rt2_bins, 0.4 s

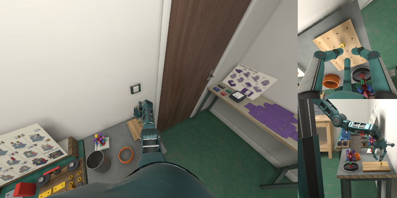R 540 267 90, -3 0 -100, -14 -99 0, 26, tips 0 -21 152, 19 11 152, -18 10 152. Base. Head 20 47. Camera 105 27 880, 64 23 -73, 34 -94 0

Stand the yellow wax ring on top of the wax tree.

0 134 138 126 128 135 77 210 128 128 128 128 128 128 128 128 128 128 128 128 128 128
